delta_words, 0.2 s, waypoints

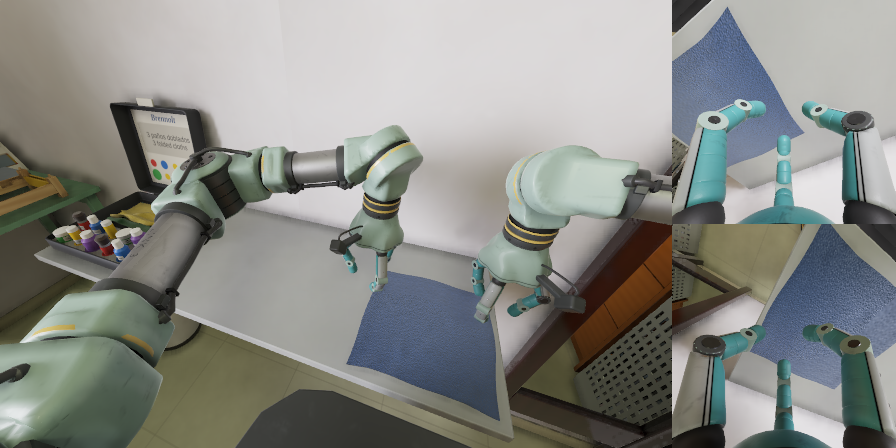R 275 383 282, 4 100 -2, -94 4 34, 49, tips 0 -32 147, 28 16 147, -28 16 147. L 66 382 359, -4 100 1, -94 -4 34, 48, tips 0 32 147, 28 -16 147, -28 -16 147. Base. Head 20 36. Camera 480, 0 59 81, 100 0 0

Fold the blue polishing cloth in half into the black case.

R right 15 down 50 near 20 tipnear 1 tipright 2 close 1t500500500i500500500m500500500 L right 5 down 55 near 20 tipaway 1 cw 1 tipleft 2 open 1t500500500i501500500m499500500 B500500500 E498500
